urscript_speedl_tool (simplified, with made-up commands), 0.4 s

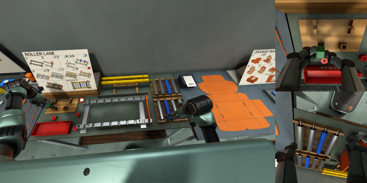R 247 601 230, -1 98 20, -92 7 -38, 126, tips 0 -75 146, 12 74 147, -12 74 147. L -635 662 319, 0 100 0, 100 0 3, 15, tips 0 15 145, 12 -17 146, -12 -17 146. Base. Camera 731, 0 83 56, 100 0 0

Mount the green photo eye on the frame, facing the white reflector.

right: speedl(in_tool([0.000, 0.000, 0.000, 0.00, 0.00, 0.00]), a=5)
right: rq_move(0)
right: set_thumb([0.000, 0.000, 0.000])
right: set_index([0.000, 0.000, 0.000])
right: set_middle([0.000, 0.000, 0.000])
left: speedl(in_tool([-0.030, 0.051, -0.109, -0.02, 0.00, 1.09]), a=5)
left: rq_move(255)
left: set_thumb([0.000, 0.001, 0.003])
left: set_index([0.000, 0.000, 0.000])
left: set_middle([0.000, 0.000, 0.000])
set_base([0.000, 0.000, 0.000])
